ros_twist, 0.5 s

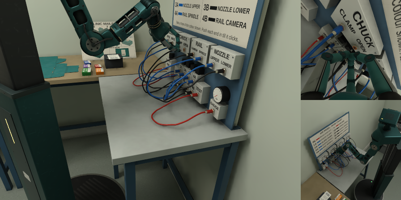R 500 -252 235, 56 -50 -66, -33 -86 38, 0, tips 0 -11 150, 0 0 146, -10 6 152. Base. Camera -360 -697 444, 73 50 -46, 57 -82 2

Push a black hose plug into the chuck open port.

twist: {linear: {x: 0.012, y: -0.011, z: 0.003}, angular: {x: 0.04, y: 0.05, z: -0.17}}
gripper: {position: 0.015}
thumb: {thumb_x: 0.000, thumb_y: 0.000, thumb_z: 0.000}
index: {index_x: 0.000, index_y: 0.000, index_z: 0.000}
middle: {middle_x: 0.002, middle_y: 0.000, middle_z: -0.002}
cmd_vel: {linear: {x: 0.000, y: 0.000}, angular: {z: 0.000}}
